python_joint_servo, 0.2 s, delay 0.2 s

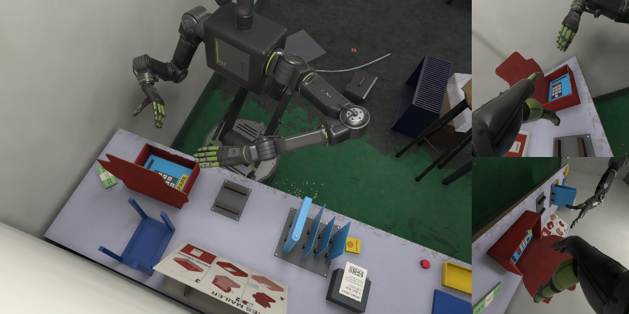R joints 11 18 8 133 62 -83 -92, 450 -164 197, 87 12 -48, -14 99 0, 96, tips 15 -12 123, 21 106 124, 4 106 125, -13 107 122, -28 104 102. L joints 117 73 -124 119 -59 31 144, 426 193 196, 13 -24 -96, -46 85 -27, 96, tips 15 -21 124, 27 -143 97, 4 -154 102, -18 -145 98, -39 -123 85. Torso joints 412. Base. Camera 840 538 1280, -38 -26 -89, -58 81 1
right.servo_j([0.194, 0.313, 0.136, 2.329, 1.081, -1.451, -1.614])
right.gripper.move(0.096)
right.move_thumb(0.015, -0.012, 0.123)
right.move_index(0.021, 0.106, 0.124)
right.move_middle(0.004, 0.106, 0.125)
right.move_ring(-0.013, 0.107, 0.122)
right.move_little(-0.028, 0.104, 0.102)
left.servo_j([2.039, 1.275, -2.158, 2.077, -1.025, 0.548, 2.517])
left.gripper.move(0.096)
left.move_thumb(0.015, -0.021, 0.124)
left.move_index(0.027, -0.143, 0.097)
left.move_middle(0.004, -0.154, 0.102)
left.move_ring(-0.018, -0.145, 0.098)
left.move_little(-0.039, -0.123, 0.085)
torso.move(0.412)
base.move(0.000, 0.000, 0.000)

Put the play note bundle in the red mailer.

right.gripper.move(0.077)
right.move_index(0.016, 0.106, 0.124)
right.move_middle(0.005, 0.049, 0.098)
right.move_ring(-0.012, 0.054, 0.109)
right.move_little(-0.025, 0.067, 0.108)
left.servo_j([2.040, 1.274, -2.159, 2.076, -1.025, 0.549, 2.517])
left.move_middle(0.004, -0.157, 0.098)
left.move_little(-0.039, -0.124, 0.085)
